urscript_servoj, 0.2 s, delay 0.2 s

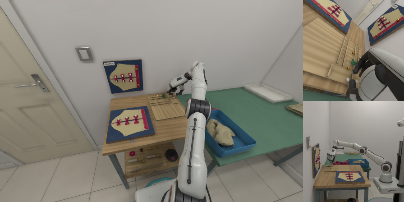R joints 31 54 31 -1 117 -145, 730 -251 43, 16 -4 -99, 27 96 1, 10, tips 24 45 154, 25 89 156, 9 62 105, -14 57 94, -30 55 84. Torso joints 271. Base. Head -14 37. Camera 27 134 553, 78 -19 -60, -24 -97 0
servoj([0.5489, 0.9491, 0.5474, -0.0164, 2.0478, -2.5279])
rq_move(237)
set_thumb([0.024, 0.045, 0.154])
set_index([0.025, 0.089, 0.156])
set_middle([0.009, 0.062, 0.105])
set_ring([-0.014, 0.057, 0.094])
set_little([-0.030, 0.055, 0.084])
set_torso([0.271])
set_base([0.000, 0.000, 0.0000])
set_head([-0.2376, 0.6381])

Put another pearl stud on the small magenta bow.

servoj([0.5527, 0.9833, 0.5009, -0.0243, 2.0542, -2.5323])
rq_move(238)
set_thumb([0.024, 0.045, 0.155])
set_middle([0.009, 0.062, 0.104])
set_little([-0.031, 0.056, 0.084])
